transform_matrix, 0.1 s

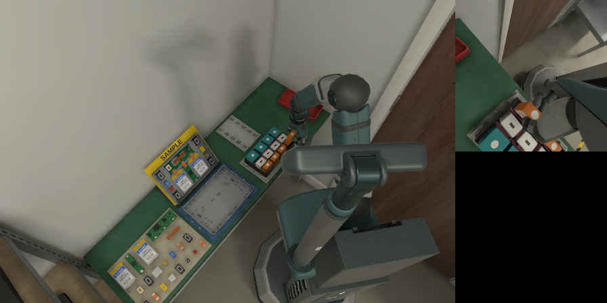R 477 58 928, 38 43 -82, -59 -57 -57, 15, tips 18 49 120, 23 78 101, 5 80 107. Base. Camera -238 381 2134, 49 -4 -87, -16 -99 -5
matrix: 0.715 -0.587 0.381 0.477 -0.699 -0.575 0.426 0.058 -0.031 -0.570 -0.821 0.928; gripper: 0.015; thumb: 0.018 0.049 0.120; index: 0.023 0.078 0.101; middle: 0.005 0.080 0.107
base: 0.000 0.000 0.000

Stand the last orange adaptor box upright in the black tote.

matrix: 0.715 -0.586 0.381 0.478 -0.699 -0.576 0.425 0.059 -0.030 -0.570 -0.821 0.913; gripper: 0.000; thumb: 0.019 0.057 0.116; index: 0.023 0.076 0.101; middle: 0.005 0.078 0.107
